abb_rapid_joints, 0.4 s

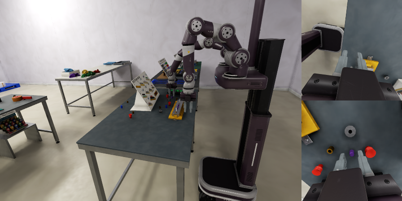R joints 7 62 28 59 0 31 -87, 524 -246 40, 0 0 -100, 98 -18 0, 33. L joints 16 32 30 119 -7 -2 82, 322 261 121, 0 0 -100, 100 0 0, 25. Torso joints 866. Base. Camera 244 1209 569, 31 -88 -36, -95 -30 -7
T_ROB_R: MoveAbsJ [7.0,61.7,28.4,59.2,0.0,30.8,-86.6], vmax, fine, tool0;
T_ROB_R: g_MoveTo 33.2;
T_ROB_L: MoveAbsJ [15.6,32.5,29.8,119.3,-7.2,-1.6,81.5], vmax, fine, tool0;
T_ROB_L: g_MoveTo 25.1;
Set_torso [866.1];
Set_base [0.0,0.0,0.0];

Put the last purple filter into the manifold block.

T_ROB_R: MoveAbsJ [7.0,64.5,28.1,57.4,-0.1,30.1,-86.6], vmax, fine, tool0;
T_ROB_L: MoveAbsJ [15.6,32.4,29.8,119.3,-7.1,-1.6,81.5], vmax, fine, tool0;
